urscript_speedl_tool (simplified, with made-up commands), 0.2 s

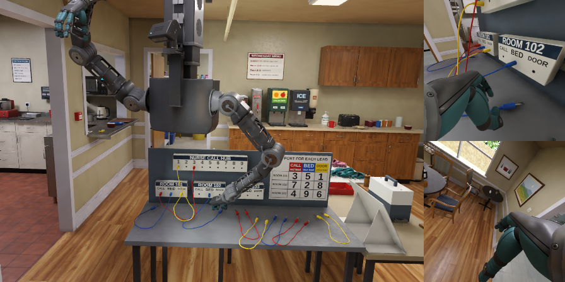R -505 -143 1207, 0 100 0, -26 0 -97, 96, tips 15 -12 123, 21 106 124, 4 106 125, -13 107 122. L 63 770 1784, 13 87 48, 96 1 -28, 15, tips 17 -26 106, 17 -68 107, 7 -43 74, -10 -40 66. Base. Camera 812, 0 19 98, 100 -3 0

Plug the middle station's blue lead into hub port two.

right: speedl(in_tool([0.000, 0.000, 0.000, 0.00, 0.00, 0.00]), a=5)
right: rq_move(0)
right: set_thumb([0.000, 0.000, 0.000])
right: set_index([0.000, 0.000, 0.000])
right: set_middle([0.000, 0.000, 0.000])
right: set_ring([0.000, 0.000, 0.000])
left: speedl(in_tool([0.044, 0.000, 0.111, -0.13, 0.04, 0.18]), a=5)
left: rq_move(216)
left: set_thumb([0.000, 0.000, 0.000])
left: set_index([0.000, 0.000, 0.000])
left: set_middle([0.000, 0.000, 0.000])
left: set_ring([0.000, 0.000, 0.000])
set_base([0.000, 0.000, 0.00])
